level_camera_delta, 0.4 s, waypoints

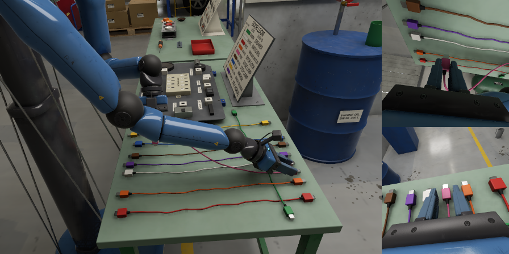R 290 606 642, 84 54 5, 6 0 -100, 32. L -139 512 714, 3 82 -57, 100 0 6, 18. Base. Camera 634, -2 56 83, 100 4 0

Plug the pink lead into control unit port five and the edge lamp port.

R500510500500500500500 L500499499500499501482 B500500500
